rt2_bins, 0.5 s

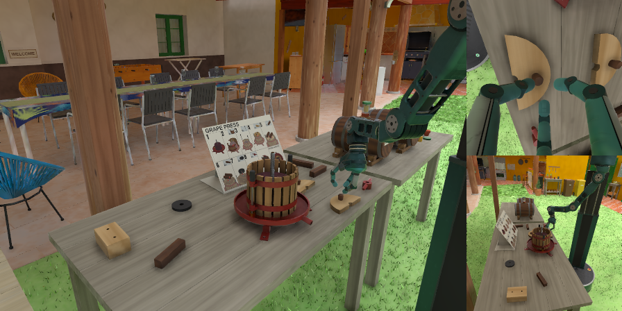R 64 -421 78, 14 -28 -95, -12 -96 26, 34, tips 0 -25 152, 22 13 152, -22 13 152. Base. Camera 787 550 619, -26 -91 -34, -96 28 -1

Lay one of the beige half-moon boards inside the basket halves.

0 128 129 117 128 128 128 197 128 128 128 128 128 128 128 128 128 128 128 128
